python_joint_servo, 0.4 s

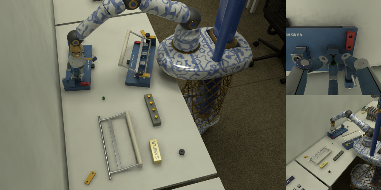R joints 0 56 0 71 -1 46 -51, 670 -9 77, 12 -1 -99, 63 77 7, 9, tips 0 -12 146, 10 6 146, -12 7 146. Torso joints 574. Base. Camera 575 1054 1158, -15 -60 -78, -97 25 0
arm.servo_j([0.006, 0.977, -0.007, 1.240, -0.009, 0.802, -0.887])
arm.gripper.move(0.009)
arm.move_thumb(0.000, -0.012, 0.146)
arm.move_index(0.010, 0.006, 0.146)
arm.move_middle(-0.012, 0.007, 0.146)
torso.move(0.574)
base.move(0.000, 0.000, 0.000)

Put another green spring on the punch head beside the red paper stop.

arm.servo_j([0.020, 1.084, 0.006, 1.019, -0.001, 1.032, -0.901])
arm.gripper.move(0.000)
arm.move_thumb(0.000, -0.004, 0.142)
arm.move_index(0.001, 0.000, 0.141)
arm.move_middle(-0.001, 0.001, 0.141)
base.move(0.000, 0.000, 0.001)
